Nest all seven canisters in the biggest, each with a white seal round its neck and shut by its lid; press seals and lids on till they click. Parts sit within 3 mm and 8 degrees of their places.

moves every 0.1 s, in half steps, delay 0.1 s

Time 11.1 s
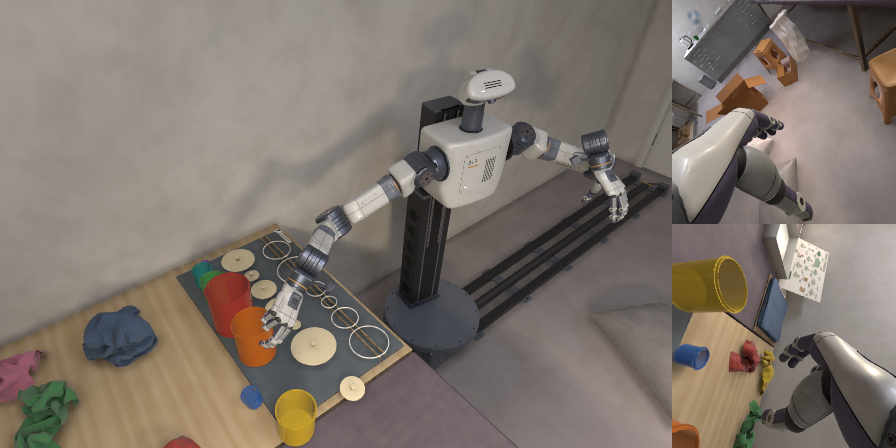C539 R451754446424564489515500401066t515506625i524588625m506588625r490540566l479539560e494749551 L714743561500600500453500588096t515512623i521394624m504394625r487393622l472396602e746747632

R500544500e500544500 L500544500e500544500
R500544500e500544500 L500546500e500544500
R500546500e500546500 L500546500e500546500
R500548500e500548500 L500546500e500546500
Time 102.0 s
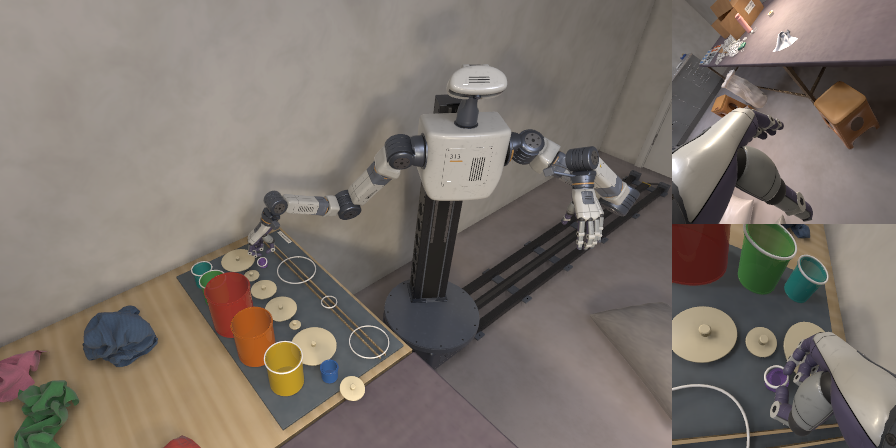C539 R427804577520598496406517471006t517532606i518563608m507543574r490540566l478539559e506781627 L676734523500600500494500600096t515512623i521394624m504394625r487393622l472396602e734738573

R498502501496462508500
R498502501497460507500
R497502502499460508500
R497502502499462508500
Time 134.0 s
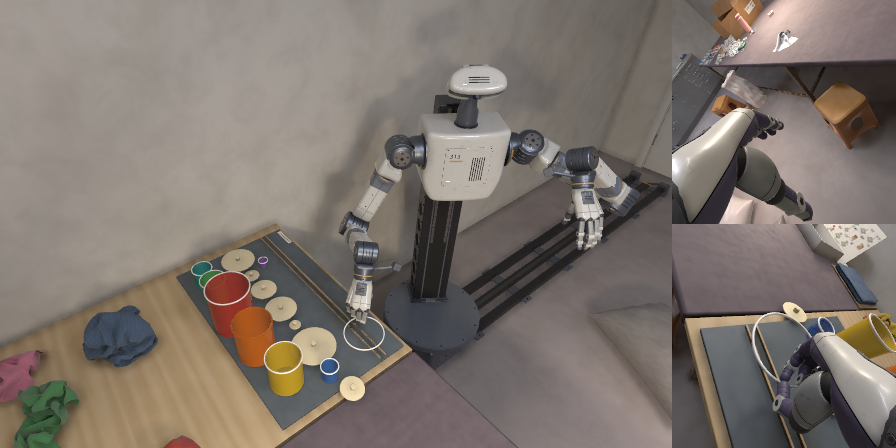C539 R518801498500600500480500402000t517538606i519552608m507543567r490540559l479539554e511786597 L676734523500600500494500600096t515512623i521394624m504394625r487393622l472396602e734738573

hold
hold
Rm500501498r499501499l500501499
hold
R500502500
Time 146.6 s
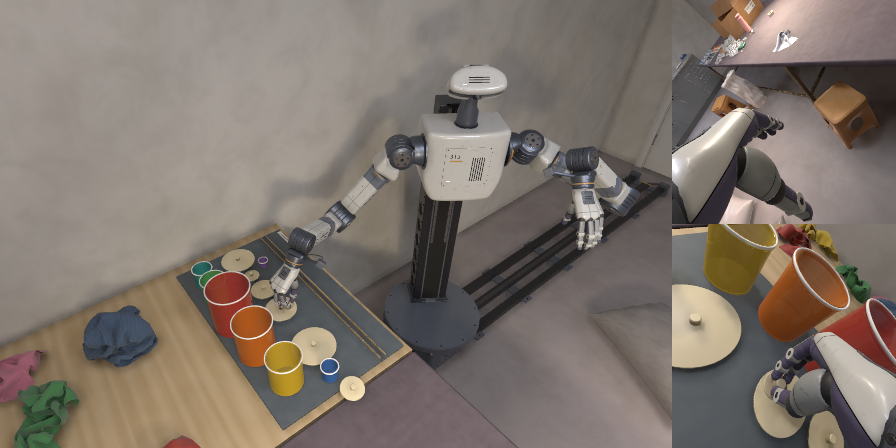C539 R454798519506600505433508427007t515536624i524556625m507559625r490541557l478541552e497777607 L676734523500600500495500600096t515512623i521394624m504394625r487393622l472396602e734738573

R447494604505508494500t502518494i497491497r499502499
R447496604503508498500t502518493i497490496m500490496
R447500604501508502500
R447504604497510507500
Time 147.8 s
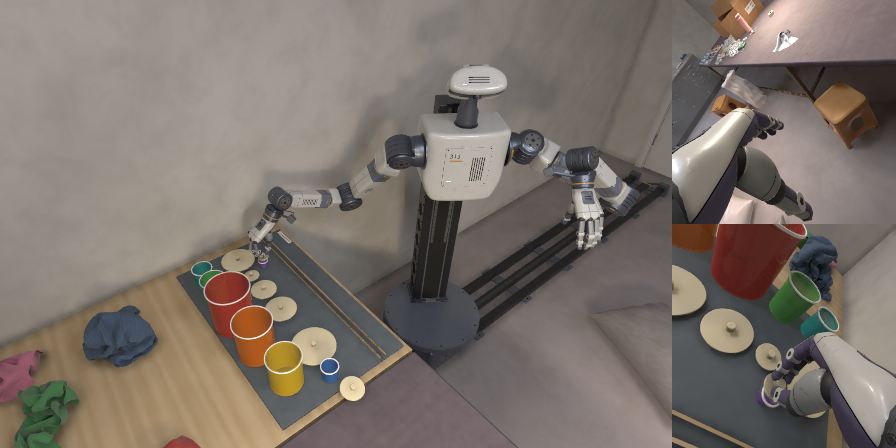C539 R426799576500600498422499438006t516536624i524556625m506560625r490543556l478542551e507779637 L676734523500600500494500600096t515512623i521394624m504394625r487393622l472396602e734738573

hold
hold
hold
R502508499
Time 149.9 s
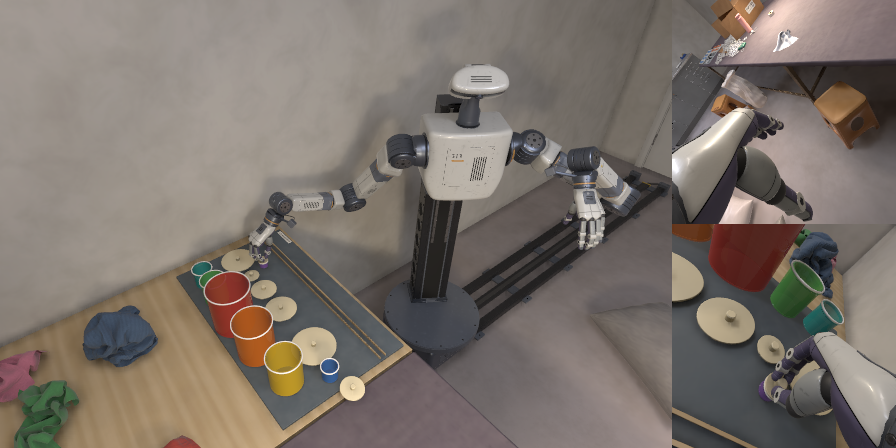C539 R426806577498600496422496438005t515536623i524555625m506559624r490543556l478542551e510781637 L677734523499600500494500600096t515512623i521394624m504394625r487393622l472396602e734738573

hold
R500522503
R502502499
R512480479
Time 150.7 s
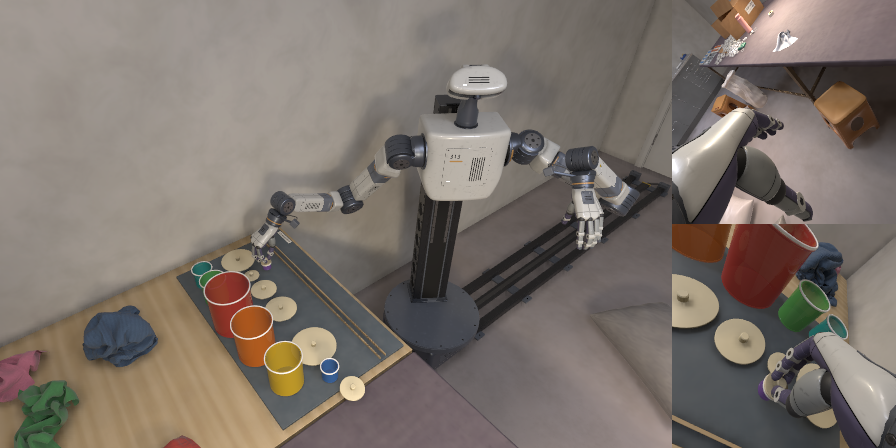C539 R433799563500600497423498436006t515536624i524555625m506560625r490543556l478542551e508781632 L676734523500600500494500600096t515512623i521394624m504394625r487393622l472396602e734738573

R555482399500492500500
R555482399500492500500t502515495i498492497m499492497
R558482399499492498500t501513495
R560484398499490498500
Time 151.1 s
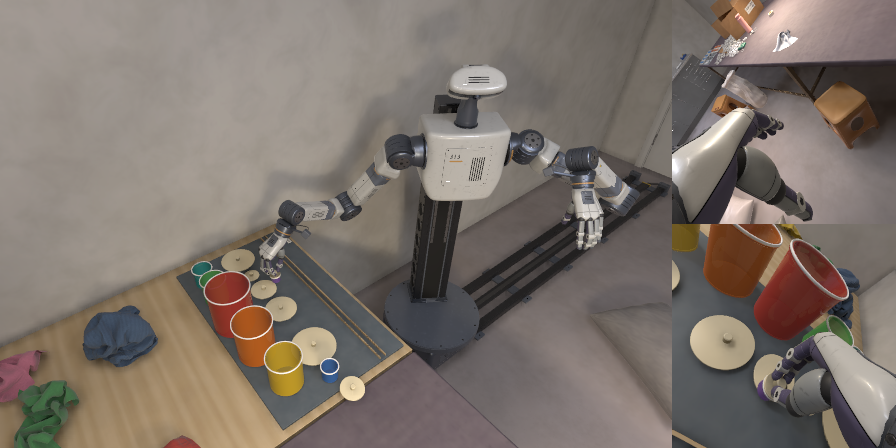C539 R444795543500600497427498432006t515536624i524556625m506560625r490543556l478542551e505782622 L676734523500600500494500600096t515512623i521394624m504394625r487393622l472396602e734738573

R557484398500490500500m500493497
R557486398500488500500
R557486398500488500500
R555486399499490498500i498493497
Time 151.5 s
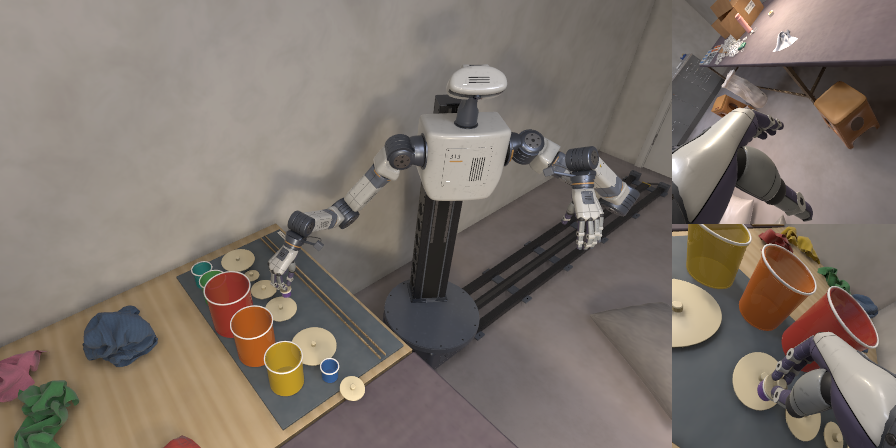C539 R456792522501600497432498426006t515536624i524555625m506559625r490543556l478542551e502781609 L676734523500600500494500600096t515512623i521394624m504394625r487393622l472396602e734738573

R557484398499490498500
R557486398498490501500
R558488399498488501500
R558490399499490498500
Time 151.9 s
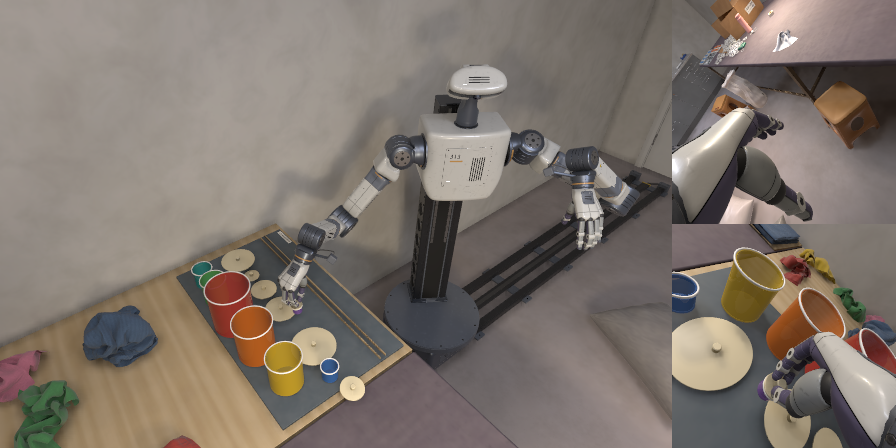C539 R467789501501600497438498422006t515536624i523556625m506559625r490543556l478542551e501778593 L676734523500600500494500600096t515512623i521394624m504394625r487393622l472396602e734738573

R557488398499490498500t501515495i499492497m500492496
R557490398500490500500t501517494i498491497m500491496
R559490396498490501500t501519492i498490496m500490495
R559494396498492501500
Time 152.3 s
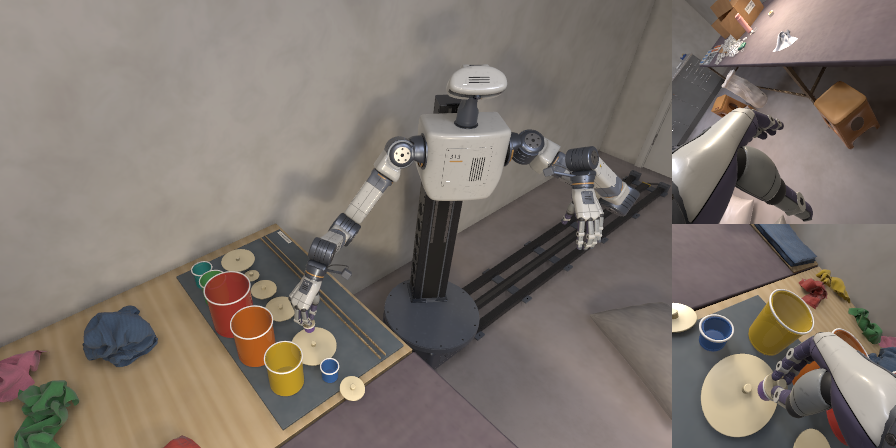C539 R479787480501600497444499417006t515536624i523555625m506559625r490543556l478542551e504774575 L676734523500600500494500600096t515512623i521394624m504394625r487393622l472396602e734738573

R557494400500492500500t501519493
R554500407499494498500
R547504417497496500500
R535512438
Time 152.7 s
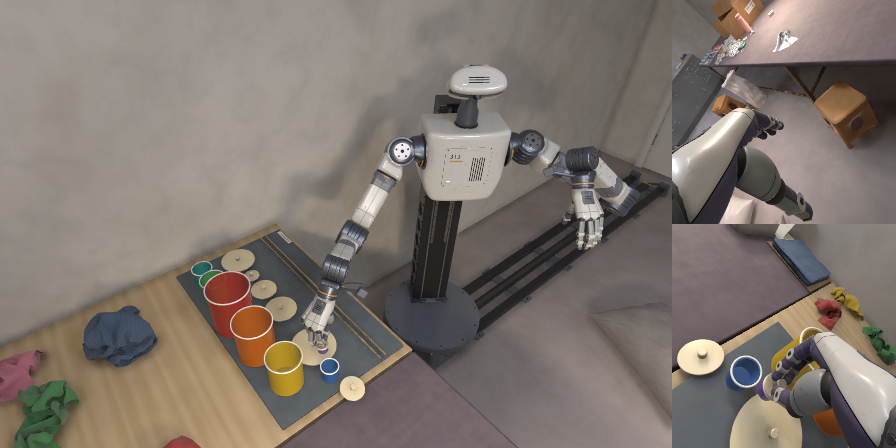C539 R489787460502600497447499415006t515536624i524555625m506559625r490543556l478542551e512768559 L676734523500600500494500600096t515512623i521394624m504394625r487393622l472396602e734738573

R522514462498498501500
R510510483
hold
R500500500
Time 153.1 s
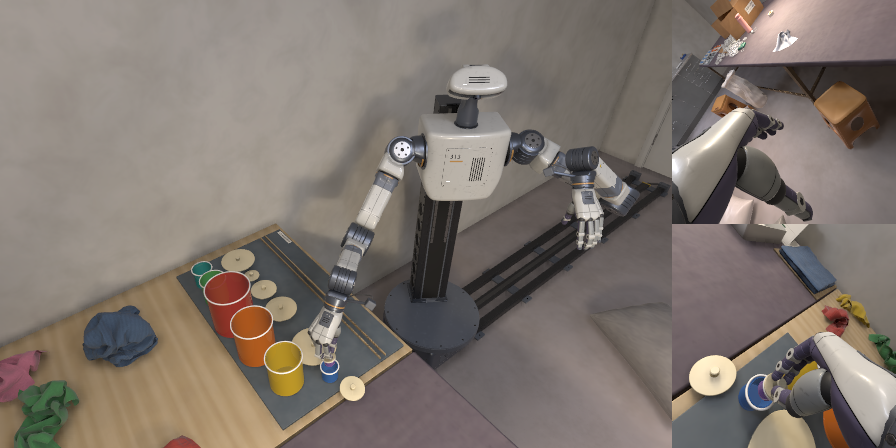C539 R492789455501600497448498415006t515536624i524555625m506559625r490543556l478542551e514767556 L676734523500600500495500600096t515512623i521394624m504394625r487393622l472396602e734738573

hold
hold
R502512499503500500500
R503524498505502504500
R505538497
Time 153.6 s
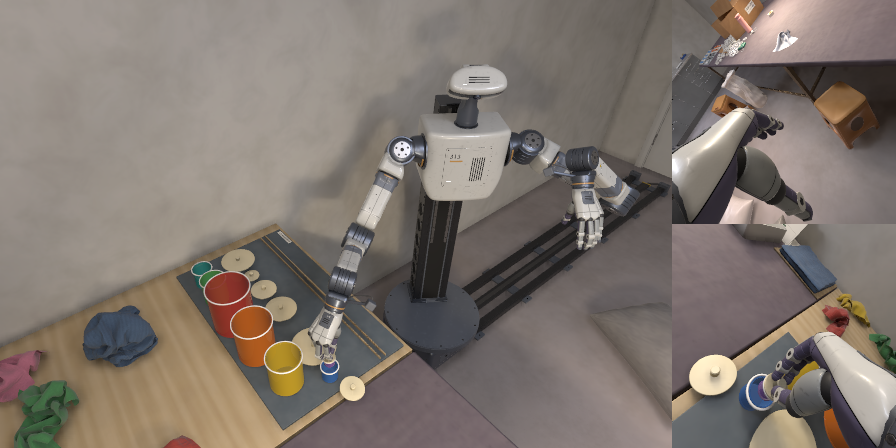C539 R492791455500600498448499415006t515536624i524555625m506559625r490543556l478542551e515767555 L676734523500600500494500600096t515512623i521394624m504394625r487393622l472396602e734738573

R503544498502500503500
R501542502
R500534503
R498526501
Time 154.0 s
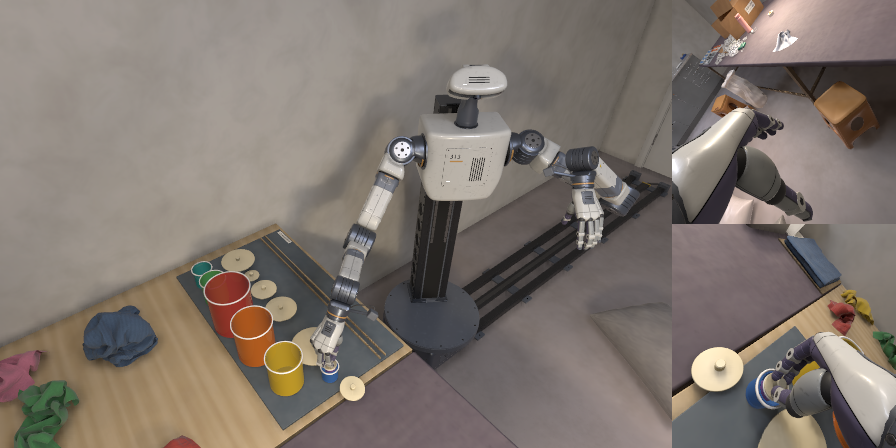C539 R493799455499600500448499415006t515536624i524555625m506559625r490543556l478542551e516769556 L676734523500600500494500600096t515512623i521394624m504394625r487393622l472396602e734738573

R500520500
hold
R500504500
hold
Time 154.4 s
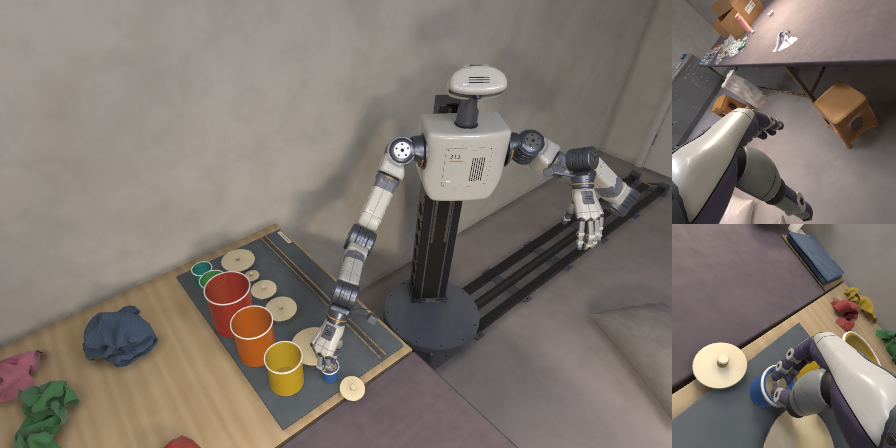C539 R493802455499600500448499415006t515536624i524555625m506559625r490543556l478542551e517770557 L676734523500600500494500600096t515512623i521394624m504394625r487393622l472396602e734738573

R500500500
hold
Rt500510497i499496499m500495498
Rt500501500i500499500m500499500
Rt500498500i500502500m500502500
Rt500497500i500503500m500504500
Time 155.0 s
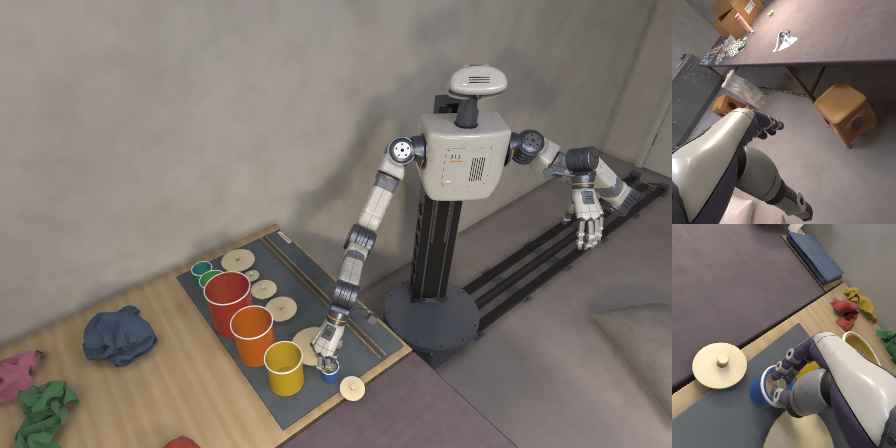C539 R493802455499600499448499415009t515534624i524556625m506560625r490543556l478542551e517770557 L676734523500600500494500600096t515512623i521394624m504394625r487393622l472396602e734738573

hold
Ri500502500
Rm500498500
hold
R500494500
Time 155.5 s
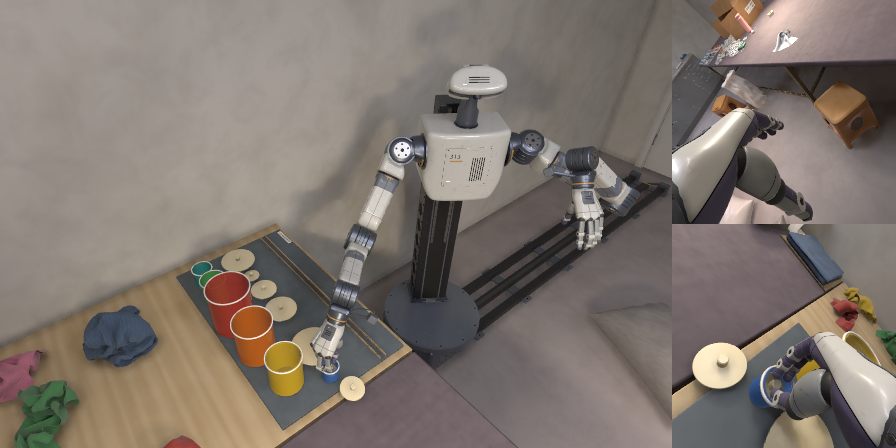C539 R493802455499600499448499415013t515533624i524559625m506562625r490543556l478542551e517770557 L676734523500600500494500600096t515512623i521394624m504394625r487393622l472396602e734738573

R500482500
R500478500i500503500r500499502l500499501
Rt500499500m500501500r500498504l500498504
Rr501497505l501497504
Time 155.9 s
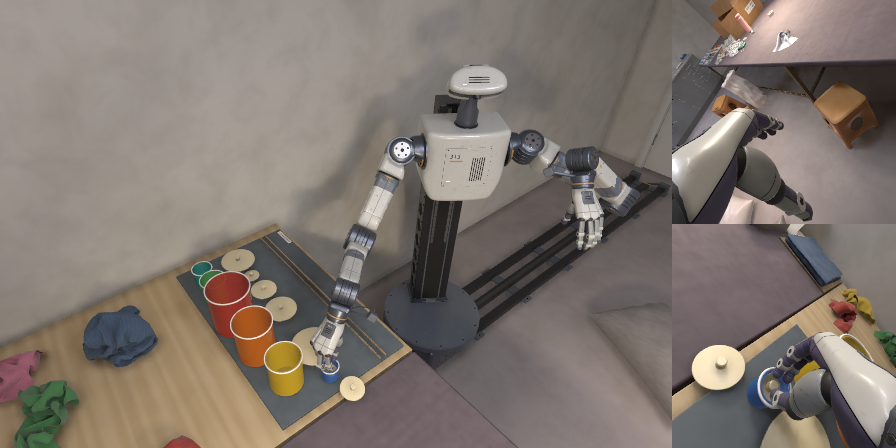C539 R493799455499600499448499415013t515532624i524561625m506561625r490542557l478541552e516769556 L676734523500600500494500600096t515512623i521394624m504394625r487393622l472396602e734738573

Rt500499500r500499506l501499505
Rm501501500
R500498500t500494500i500506500m501506500r500500504l500501503
R497484502r500500502l500500502
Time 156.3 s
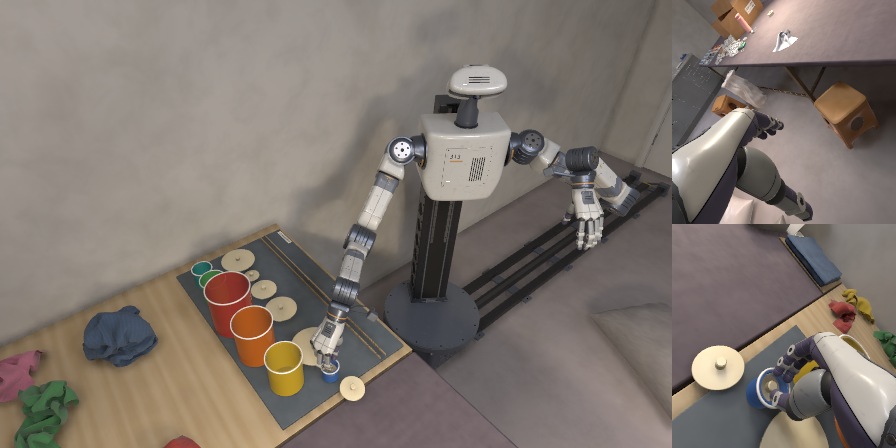C539 R493799455499600499448499415016t515531624i524562625m506563625r490541563l478539557e516769556 L676734523500600500494500600096t515512623i521394624m504394625r487393622l472396602e734738573

R493468510r500500502
R474460533500502497500r500500501
R456462559502502496500l501500501
R441472579504502495500
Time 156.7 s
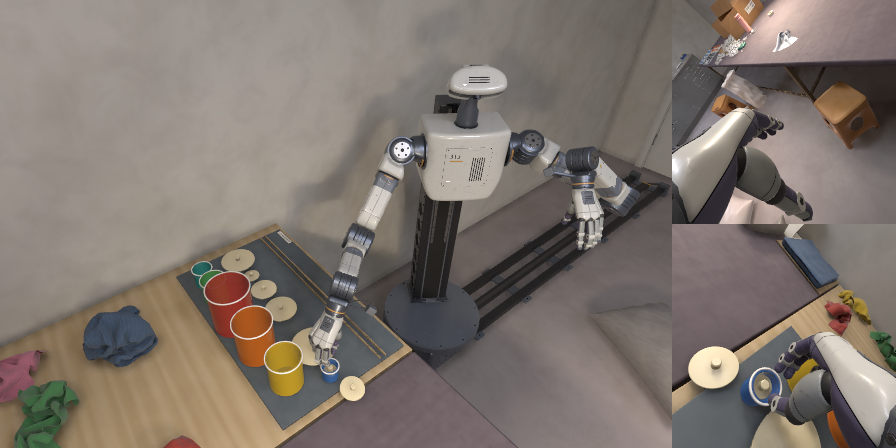C539 R490793459500600500447500415027t515526624i524568625m507568625r490540566l478539559e512769560 L676734523500600500494500600096t515512623i521394624m504394625r487393622l472396602e734738573

R435482588504500495500
R435492588504502495500
R434496589504502495500
R434502589505504494500
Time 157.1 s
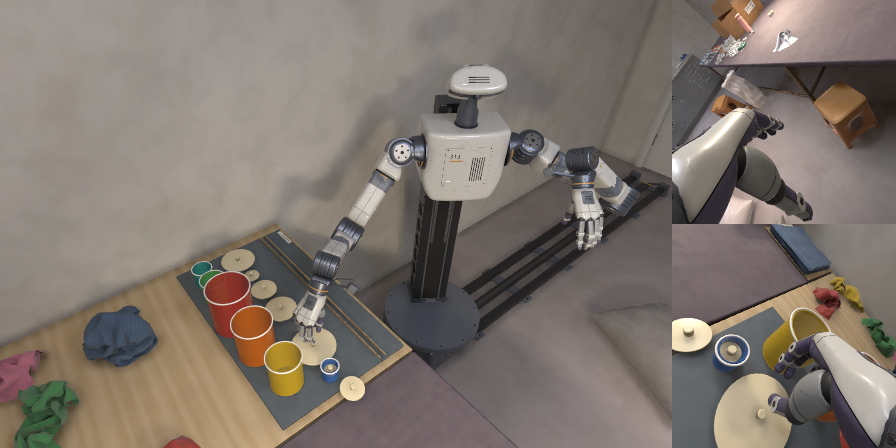C539 R477789477503600502446503416027t515526624i524568625m507568625r490540566l479539560e503772573 L676734523500600500495500600096t515512623i521394624m504394625r487393622l472396602e734738573

R432504591504504495500
R432506591502506496500
R435508588502508499500
R436508590503508500500
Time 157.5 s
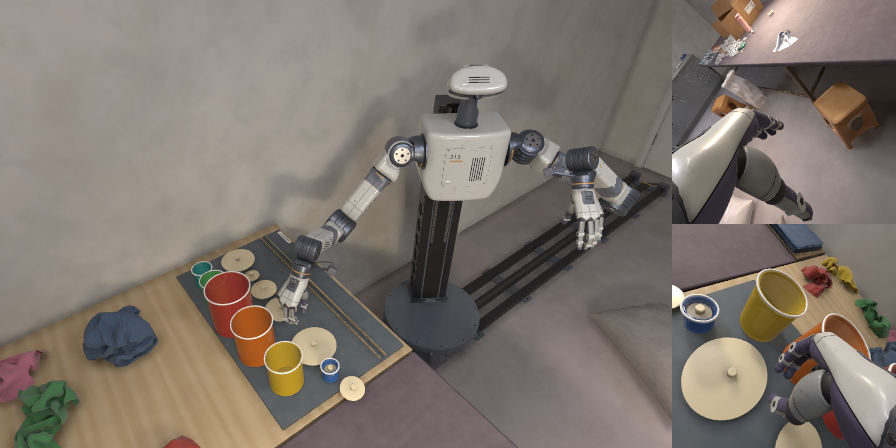C539 R465790493506600503444506417027t515526624i524568625m507568625r490540566l479539560e498773584 L676734523500600500494500600096t515512623i521394624m504394625r487393622l472396602e734738573

R436510590501510502500
R436512590500510503500
R435514591498512504500
R436514590498512504500
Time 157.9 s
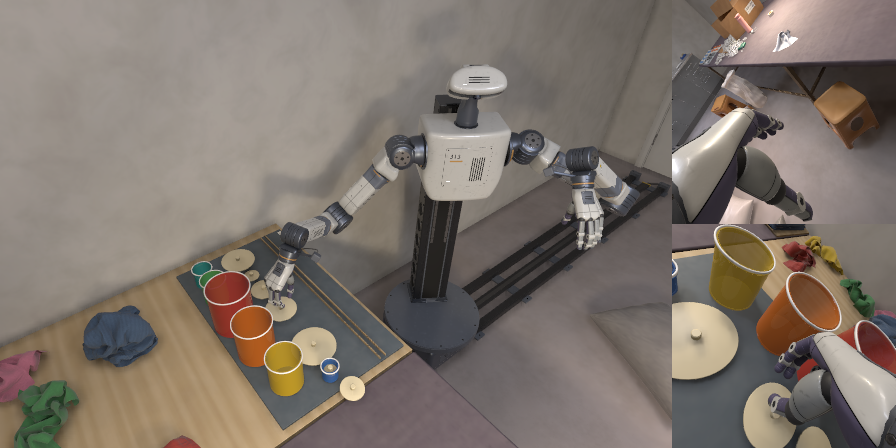C539 R451792514505600502438505422027t515526624i524568625m507568625r490540566l479539560e496776602 L676734523500600500494500600096t515512623i521394624m504394625r487393622l472396602e734738573

R435514591496514505500
R436516590496514508500
R438518591496514508500
R439518590496514508500
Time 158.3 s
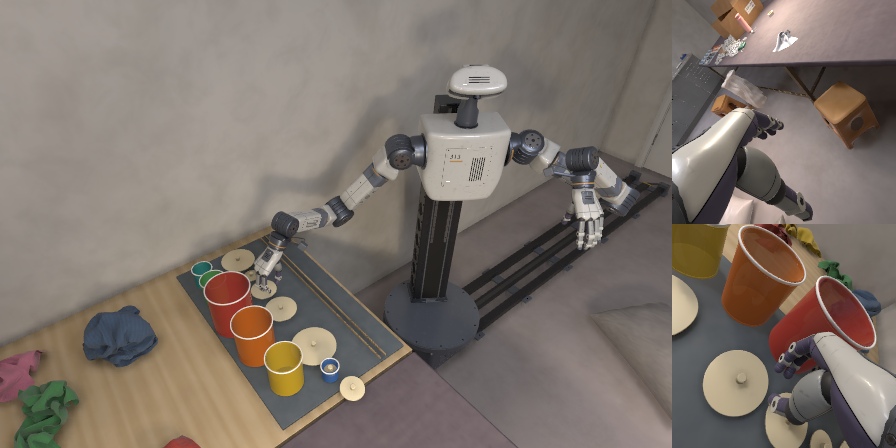C539 R438795533501600499431500428027t515526624i524568625m507568625r490540566l479539560e499778614 L676734523500600500494500600096t515512623i521394624m504394625r487393622l472396602e734738573

R436520590494514509500
R438524589494514509500
R440528588494512509500
R446532576496510508500
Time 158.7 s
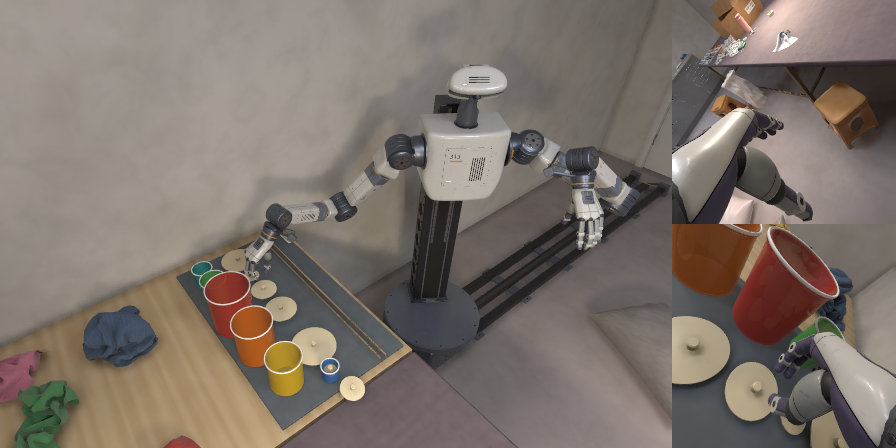C539 R425799551495600495424493435027t515526624i524568625m507568625r490540566l479539560e502780624 L676734523500600500494500600096t515512623i521394624m504394625r487393622l472396602e734738573

R455538561
R473538534500504503500
R488536514
R497522500
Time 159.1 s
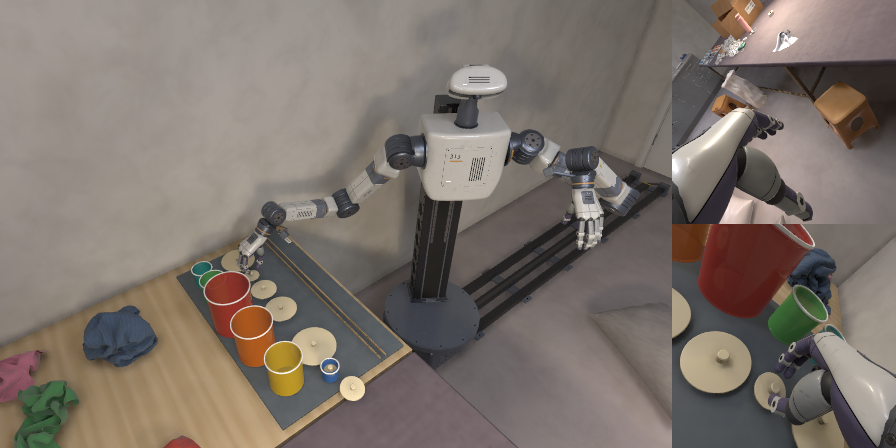C539 R417807562492599494422490439027t515526624i524568625m507568625r490540566l479539560e504780627 L676734523500600500494500600096t515512623i521394624m504394625r487393622l472396602e734738573

hold
R502500499
hold
hold
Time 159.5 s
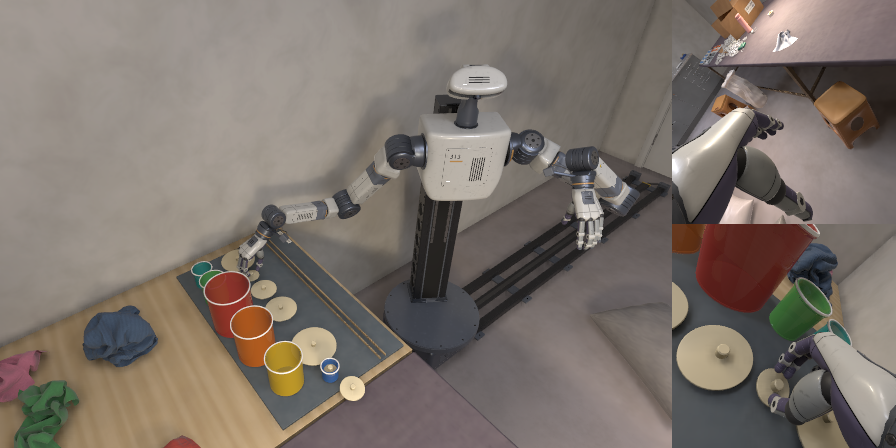C539 R417809562492599494422490439027t515526624i524568625m507568625r490540566l479539560e505780626 L676734523500600500494500600096t515512623i521394624m504394625r487393622l472396602e734738573

R497508500500498500500t500504500i500495500m500496500
R493514500
Rt500504500i500495500m500496500
Rt500503500i500495500m500495500
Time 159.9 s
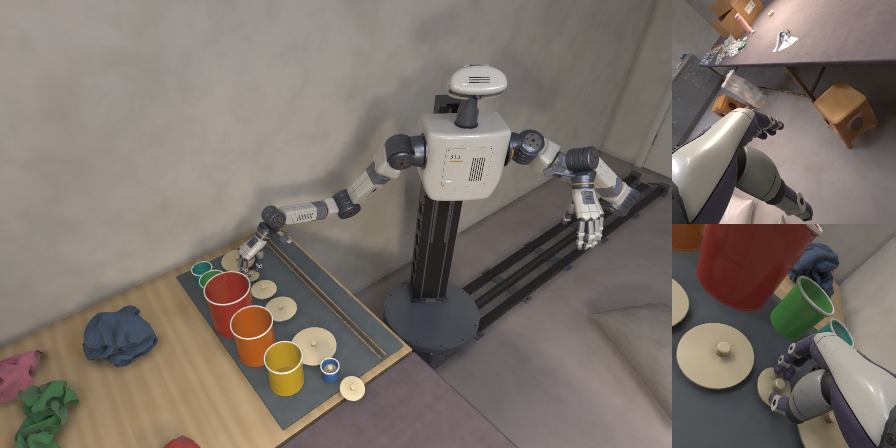C539 R416810562492599494422490438020t515529624i524564625m507564625r490540566l479539560e504780626 L676734523500600500494500600096t515512623i521394624m504394625r487393622l472396602e734738573

Rt500503500i500495500
Rt500503500i500494500m500495500
Rt500503500i500494500m500495500
Rt500504500i499494500m500495500
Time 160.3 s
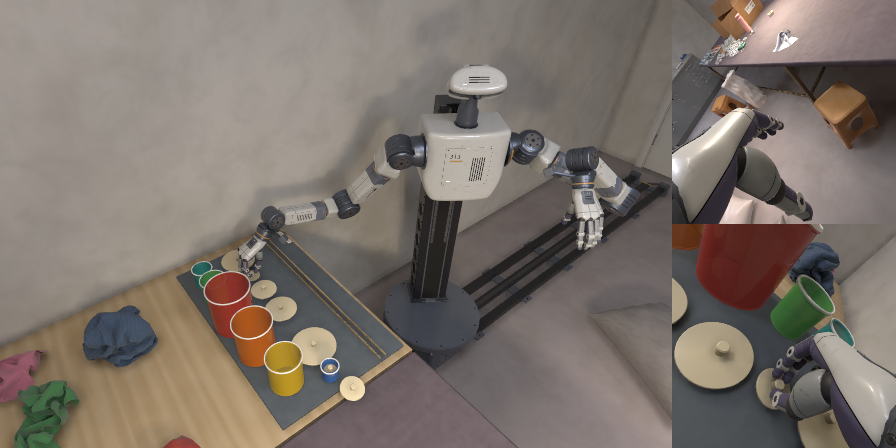C539 R416810562492599494422490438011t515532624i524557626m507559625r490540566l479539560e504780626 L676734523500600500494500600096t515512623i521394624m504394625r487393622l472396602e734738573

R500502500t499500500i499497500m500499500
Rt501508497i499496498m499497498r500500499l500500499
Rt502516494i498494496m499494496r500500497l500500497
Rt502516495i499494497
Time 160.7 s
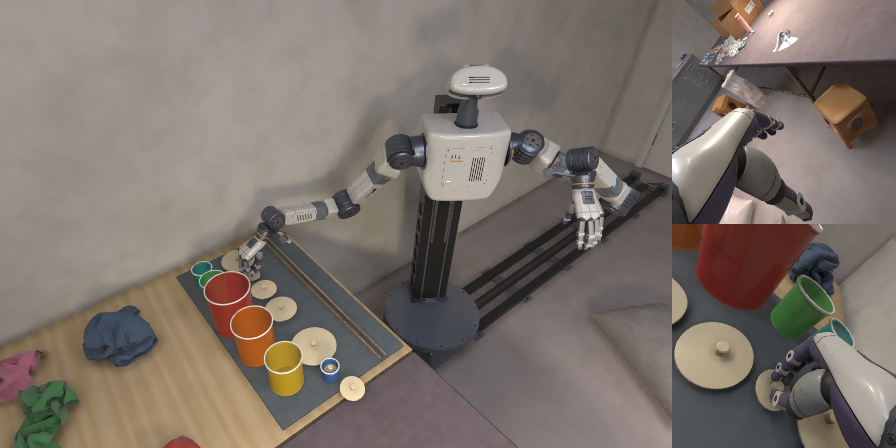C539 R416810562492599494422490438008t515533624i524554626m506557625r490540565l479539559e505780626 L676734523500600500494500600096t515512623i521394624m504394625r487393622l472396602e734738573

Rm500493498r500500497l501500497
R502490499m500493498r500500497
R502472496t501513496i498493498l501501498
R513456481m499492496r500500497l500500498
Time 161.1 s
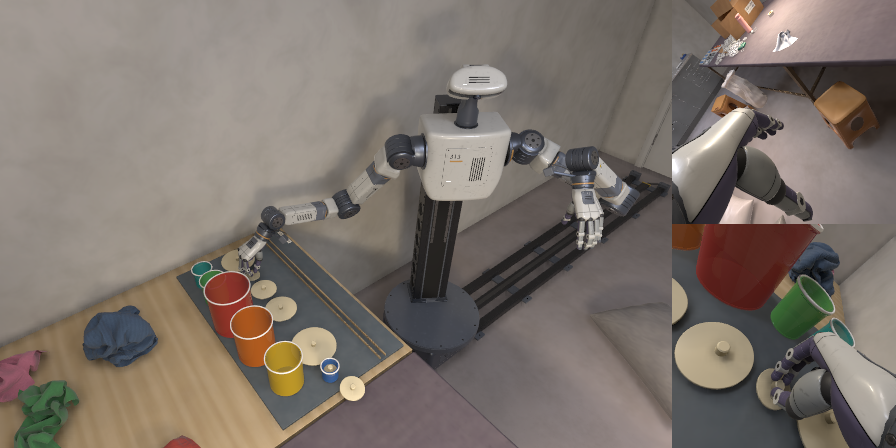C539 R417809562492599494422490438007t515535624i524555625m507558626r490540561l479539555e504780626 L676734523500600500494500600096t515512623i521394624m504394625r487393622l472396602e734738573

R532446455500498500500
R550448429r500501497l500500498
R561456414500496500500
R567466408499496498500r500501498l500501498
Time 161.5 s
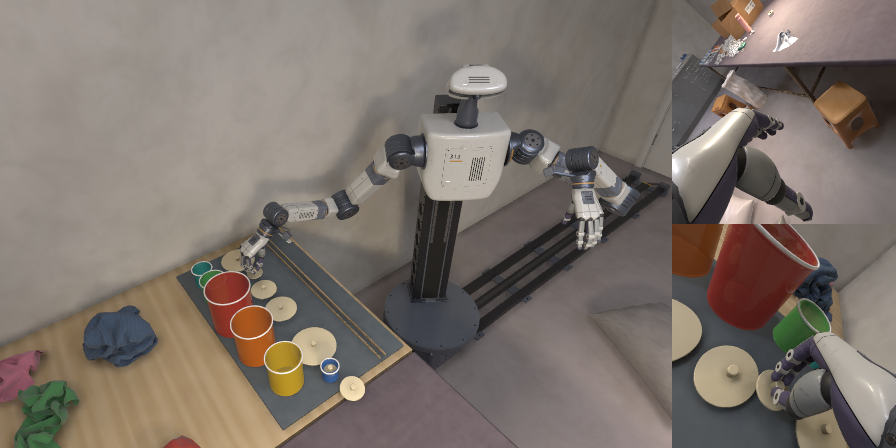C539 R424799551492599494423490437006t515534624i524554626m506557625r490541558l479540553e503780622 L676734523500600500494500600096t515512623i521394624m504394625r487393622l472396602e734738573

R567476408499496498500t502515495i498492497m500492496
R566480406497496500500t502517494i498491496m500491495r499501499l500501499
R567484405497494500500t502519493i498490496m499490495l500501499
R569486404499494498500t501516495i498492497m499491496r500501499
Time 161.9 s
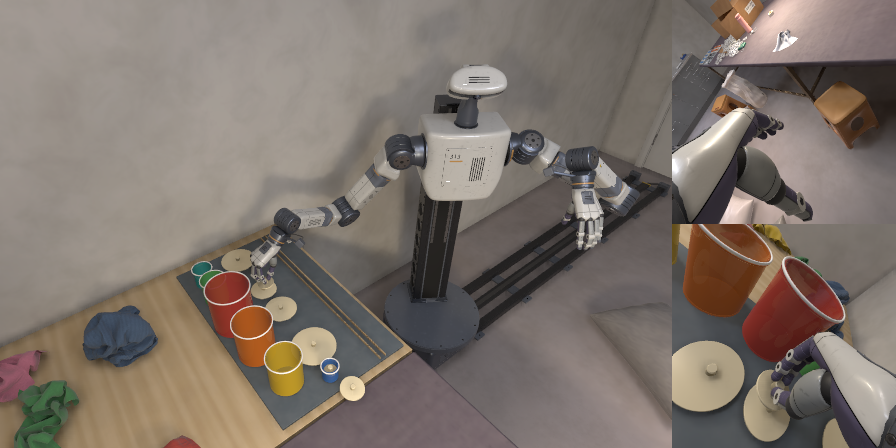C539 R437794532492599492425489435006t515534624i524554625m506557625r490542557l478541551e503782612 L676734523500600500494500600096t515512623i521394624m504394625r487393622l472396602e734738573

R570488405499494498500t501513496i498494498m500493497r500501499
R570490405499494498500m500491496r500501499
R570492405499494498500t502511496i498494497m500490494
R569492404499494498500t502513496i498493497m499489494
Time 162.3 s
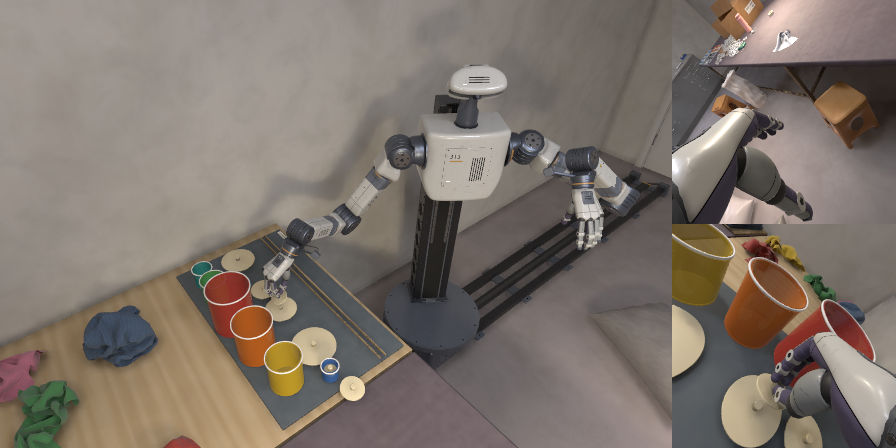C539 R451792512494599491427489432003t514537623i524553625m506557626r490543556l478542551e505782599 L676734523500600500494500600096t515512623i521394624m504394625r487393622l472396602e734738573

R567494405497494500500
R569494404497494500500
R570496405m500489494
R570496405499496498500t502514495m500488494
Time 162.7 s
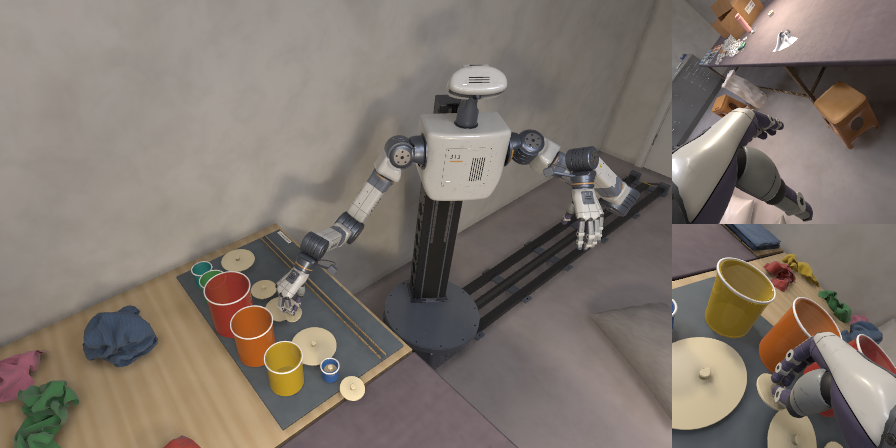C539 R465790493494599490430489429002t514537623i524552625m505557625r490543556l478542551e508781584 L676734523500600500494500600096t515512623i521394624m504394625r487393622l472396602e734738573

R568500407499494498500
R567502405497494500500t502515495i498493498
R569502404497496500500
R568506407498496501500t503517494i498492497m500487493
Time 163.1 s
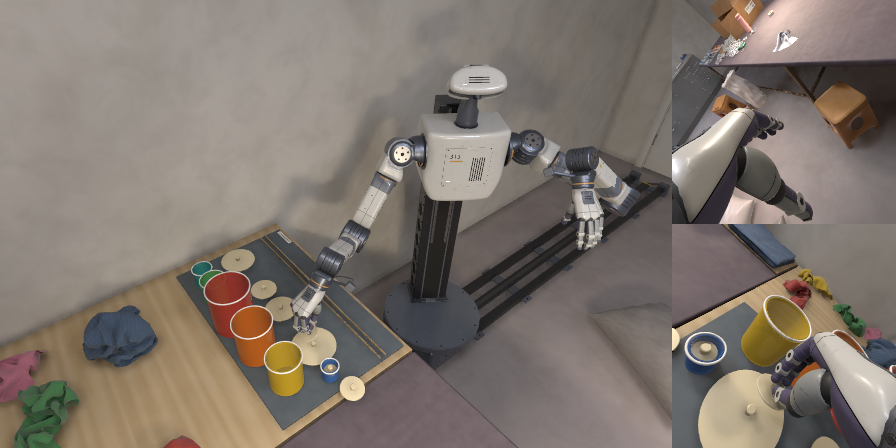C539 R479790473495599489432489427002t514537623i523552625m505557626r490543556l478542551e515778569 L676734523500600500494500600096t515512623i521394624m504394625r487393622l472396602e734738573

R563510416t503518493i498491496m500485492
R550516432500498500500
R533518454i498492497
R517516476
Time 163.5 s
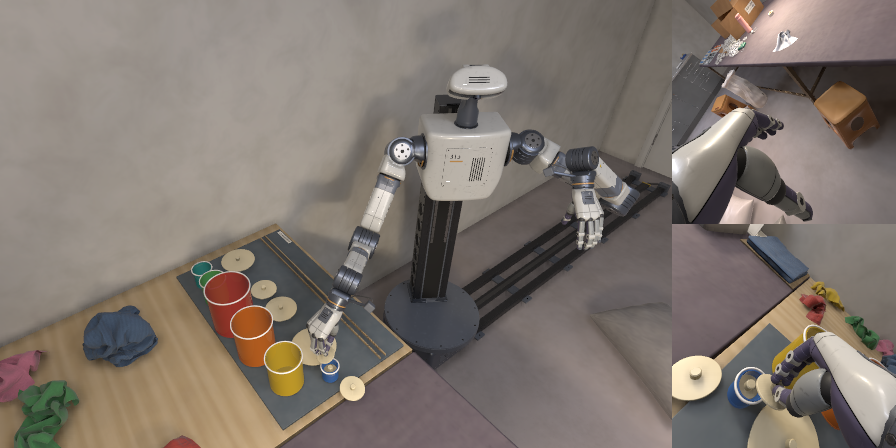C539 R490792458495599489434489426002t514537623i524551625m506557626r490543556l478542551e521774559 L676734523500600500494500600096t515512623i521394624m504394625r487393622l472396602e734738573

hold
hold
hold
R500502500497500502500
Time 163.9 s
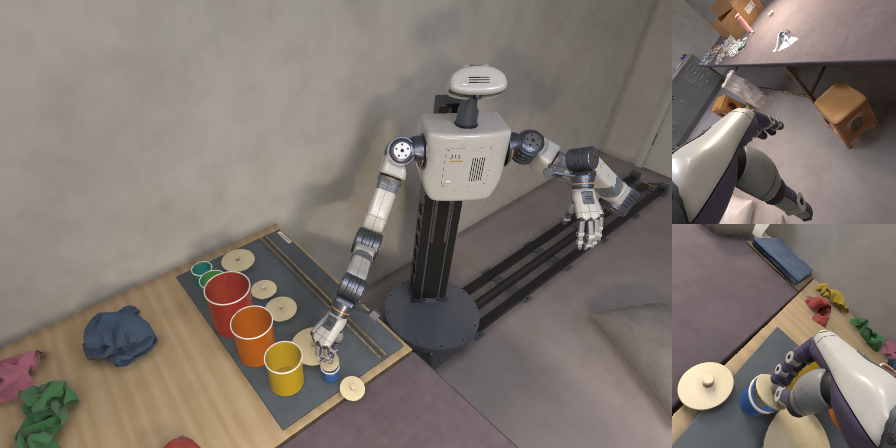C539 R492794455495599489434489426002t514537623i524551625m506557626r490543556l478542551e523773557 L676734523500600500494500600096t515512623i521394624m504394625r487393622l472396602e734738573

R501502502493500505500
R504502502491500509500
R503500505488500511500
R505500504483500514500
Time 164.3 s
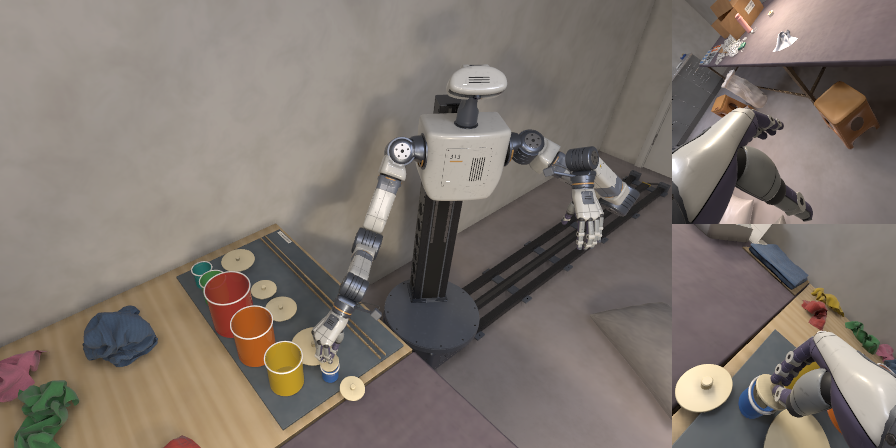C539 R492794455490598483434481427002t514537623i524551625m506557626r490543556l478542551e523776560 L676734523500600500494500600096t515512623i521394624m504394625r487393622l472396602e734738573

R505502504480500517500
R505504504481500518500
R505504504481500518500
R505502504482500516500
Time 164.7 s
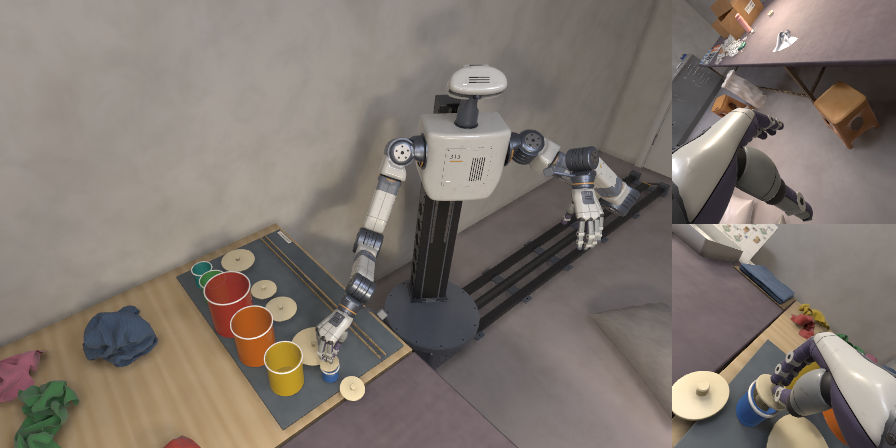C539 R492795455480594472437466430002t514537623i524551625m506557626r490543556l478542551e524780565 L676734523500600500494500600096t515512623i521394624m504394625r487393622l472396602e734738573

R505502504485500513500t503517494m499484491
R504500502490500510500
R503502500493500507500
hold
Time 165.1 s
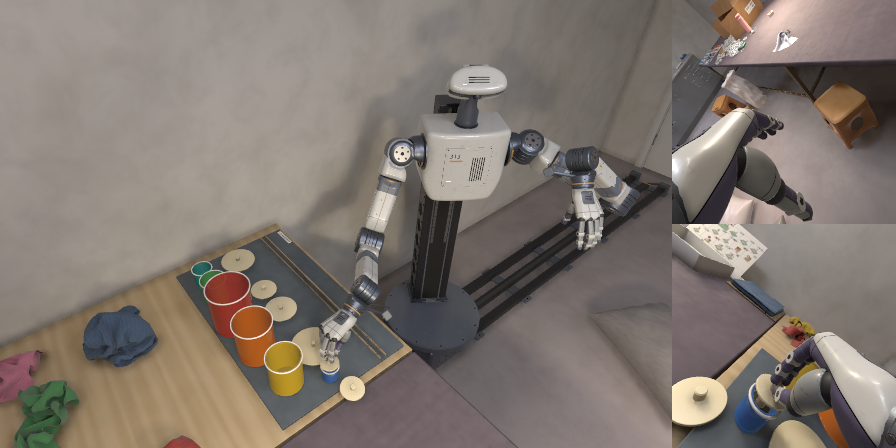C539 R493795456471588463441453434002t514537624i524551625m507557626r490543556l478542551e526784571 L676734523500600500494500600096t515512623i521394624m504394625r487393622l472396602e734738573

R500502500498500501500
Rt504518493i498494497
hold
hold
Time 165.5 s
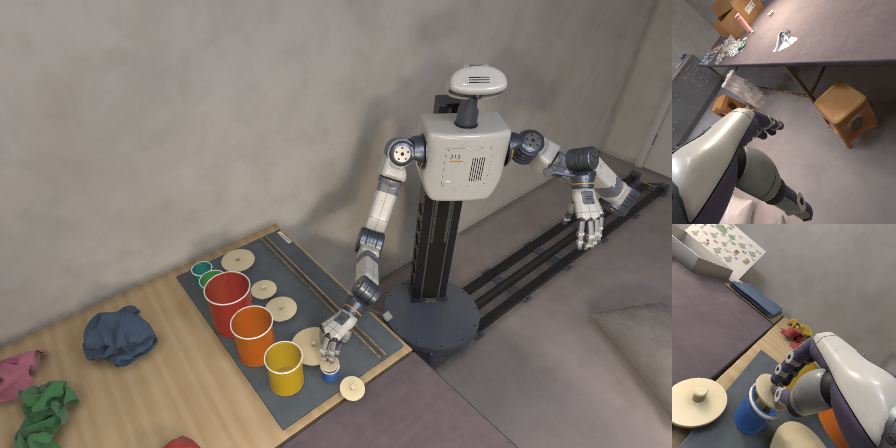C539 R493795456471588462441452434002t514537624i523551625m507557626r490543556l478542551e526784571 L676734523500600500494500600096t515512623i521394624m504394625r487393622l472396602e734738573

R498502501500500497500
R498504501501500494500
R497508502500502493500
R500510503501502494500
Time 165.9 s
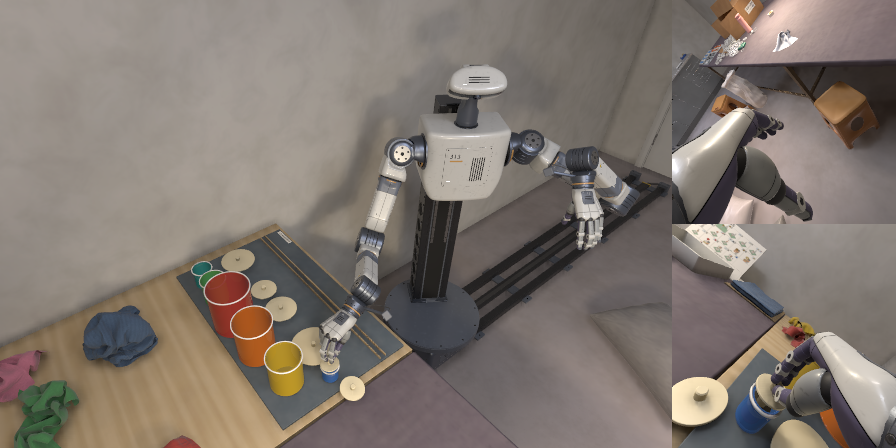C539 R493796456473589463440454435002t514537624i523551625m507557626r490543556l478542551e526784571 L676734523500600500494500600096t515512623i521394624m504394625r487393622l472396602e734738573

R501514502502500496500m498483490
R500512500
hold
hold
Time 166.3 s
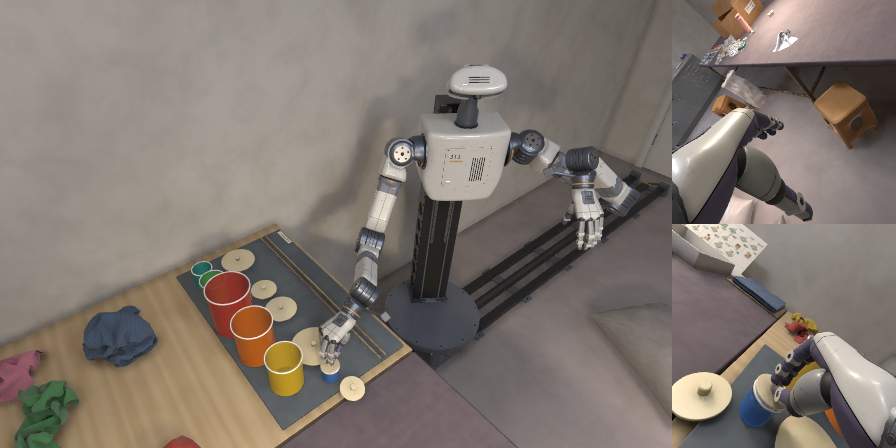C539 R493798456475590464439456434002t514537624i523551625m507557626r490543556l478542551e526784571 L676734523500600500494500600096t515512623i521394624m504394625r487393622l472396602e734738573

R500500500
hold
hold
Rt502509497i499497499m499491495
